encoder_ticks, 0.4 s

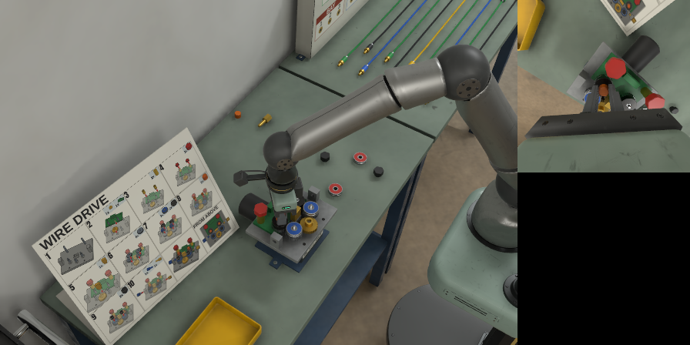R joints -31 29 9 95 -5 57 -2, 460 334 136, 0 0 -100, 70 -71 0, 18. Torso joints 482. Base. Camera 43 991 1249, 37 -51 -78, -82 -58 -1
1690,2380,2156,3125,1986,2693,2027,18,482,0,0,2048

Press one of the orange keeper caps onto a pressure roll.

1689,2388,2155,3131,1984,2680,2029,0,482,0,0,2048
